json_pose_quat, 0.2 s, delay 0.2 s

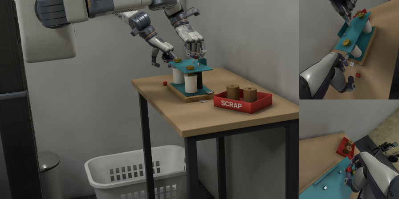R 581 -19 143, 0 0 -100, 36 -93 0, 4, tips 18 33 106, 19 59 108, 7 45 63, -10 43 56, -22 42 51. L 509 193 77, -1 1 -100, -80 59 1, 21, tips 17 -21 106, 17 -72 107, 7 -43 74, -10 -40 66, -21 -39 59. Base. Camera -4 -1795 540, 21 94 -28, 97 -24 -8
{"right": {"position": [0.581, -0.019, 0.143], "rotation": [0.001, 0.983, 0.184, 0.000], "gripper": 0.004, "thumb": [0.018, 0.033, 0.106], "index": [0.019, 0.059, 0.108], "middle": [0.007, 0.045, 0.063], "ring": [-0.010, 0.043, 0.056], "little": [-0.022, 0.042, 0.051]}, "left": {"position": [0.509, 0.193, 0.077], "rotation": [0.002, 0.451, -0.893, -0.004], "gripper": 0.021, "thumb": [0.017, -0.021, 0.106], "index": [0.017, -0.072, 0.107], "middle": [0.007, -0.043, 0.074], "ring": [-0.010, -0.040, 0.066], "little": [-0.021, -0.039, 0.059]}, "base": [0.000, 0.000, 0.000]}

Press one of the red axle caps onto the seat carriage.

{"right": {"position": [0.592, -0.006, 0.136], "rotation": [0.001, 0.989, 0.145, 0.002], "gripper": 0.000, "thumb": [0.018, 0.038, 0.104], "index": [0.020, 0.051, 0.104], "middle": [0.007, 0.044, 0.064]}, "left": {"position": [0.510, 0.198, 0.039], "rotation": [-0.001, 0.661, -0.751, 0.000], "gripper": 0.022, "index": [0.017, -0.073, 0.107]}}
